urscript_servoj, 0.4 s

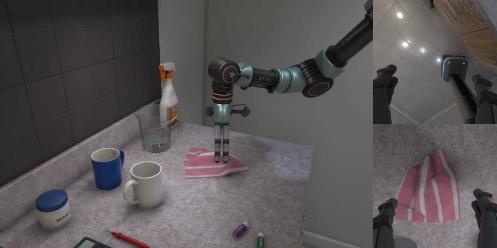R joints 9 35 95 -145 103 114, 458 -422 75, 1 0 -100, 36 93 0, 126, tips 0 -75 146, 12 75 147, -12 74 147. L joints -19 136 122 -58 50 -62, 411 361 303, 0 0 -100, 0 -100 0, 126, tips 0 75 145, 12 -74 147, -12 -74 147. Torso joints 884. Camera 814 288 495, -30 -86 -40, -94 33 0
servoj([0.1570, 0.6059, 1.6573, -2.5280, 1.7899, 1.9893]) # right
rq_move(0) # right
set_thumb([0.000, -0.075, 0.146]) # right
set_index([0.012, 0.075, 0.147]) # right
set_middle([-0.012, 0.074, 0.147]) # right
servoj([-0.3321, 2.3781, 2.1289, -1.0130, 0.8787, -1.0776]) # left
rq_move(0) # left
set_thumb([0.000, 0.075, 0.145]) # left
set_index([0.012, -0.074, 0.147]) # left
set_middle([-0.012, -0.074, 0.147]) # left
set_torso([0.884])

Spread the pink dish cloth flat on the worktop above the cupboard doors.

servoj([0.0341, 0.6948, 1.8128, -2.4269, 1.7839, 2.0025]) # right
set_index([0.012, 0.074, 0.147]) # right
set_middle([-0.012, 0.073, 0.147]) # right
servoj([-0.3370, 2.3833, 2.1248, -1.0077, 0.8748, -1.0819]) # left
